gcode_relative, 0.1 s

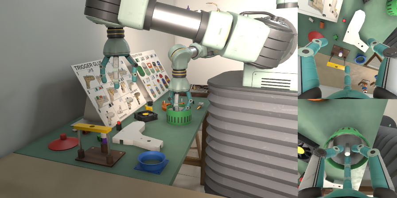R 406 -56 52, 1 -2 -100, -97 26 -1, 25, tips 0 -20 146, 18 10 146, -17 10 146. L 514 205 220, 0 0 -100, -40 -92 0, 109, tips 0 63 147, 54 -31 147, -54 -31 147. Base. Camera -61 838 385, 55 -79 -27, -82 -57 -3

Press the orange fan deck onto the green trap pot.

T1 G91 G1 X0.0 Y0.0 Z9.5
T2 G91 G1 X0.0 Y0.0 Z0.0 A0.0 B0.0 C0.0 S110.1
